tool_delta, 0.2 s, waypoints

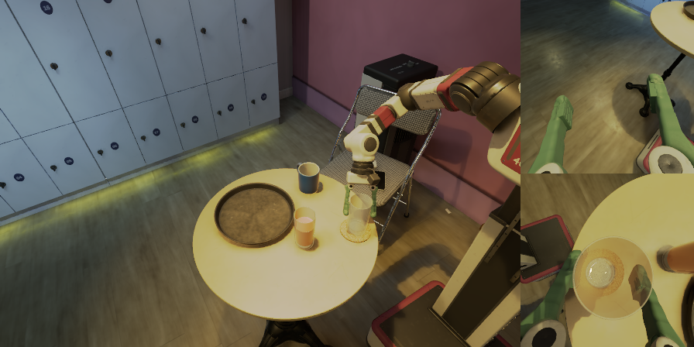R 249 739 637, -10 83 -55, -99 0 17, 64. L 343 701 5, -83 50 26, 13 -28 95, 100. Camera 1620, -6 66 75, 100 8 0

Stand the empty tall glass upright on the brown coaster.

R500500500500500500535 L500500500
